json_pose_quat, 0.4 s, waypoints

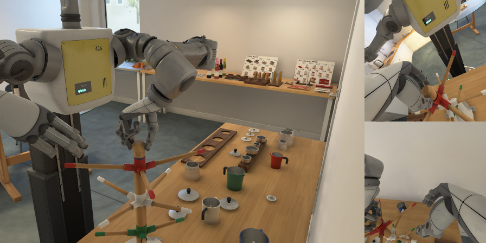R 464 -403 492, 5 64 -77, 100 -9 -1, 58, tips 13 14 134, 26 88 136, 7 88 135, -11 43 71. L 460 -168 398, -1 -1 -100, 98 22 -1, 31, tips 15 -26 134, 25 -74 135, 6 -73 135, -11 -46 60. Base. Camera 905 -744 727, -45 83 -34, 87 48 2
{"right": {"position": [0.464, -0.403, 0.492], "rotation": [0.233, -0.694, -0.635, -0.248], "gripper": 0.058, "thumb": [0.013, 0.014, 0.134], "index": [0.026, 0.088, 0.136], "middle": [0.007, 0.088, 0.135], "ring": [-0.011, 0.043, 0.071]}, "left": {"position": [0.460, -0.168, 0.398], "rotation": [0.002, 0.624, 0.781, -0.007], "gripper": 0.031, "thumb": [0.015, -0.026, 0.134], "index": [0.025, -0.074, 0.135], "middle": [0.006, -0.073, 0.135], "ring": [-0.011, -0.046, 0.060]}, "base": [0.000, 0.000, 0.000]}

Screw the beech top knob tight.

{"right": {"position": [0.463, -0.402, 0.492], "rotation": [0.235, -0.693, -0.635, -0.247], "thumb": [0.012, 0.013, 0.134]}, "left": {"position": [0.459, -0.167, 0.397], "rotation": [0.002, 0.897, 0.442, -0.002], "gripper": 0.017, "thumb": [0.013, -0.038, 0.131], "index": [0.024, -0.066, 0.134], "middle": [0.006, -0.068, 0.133]}}
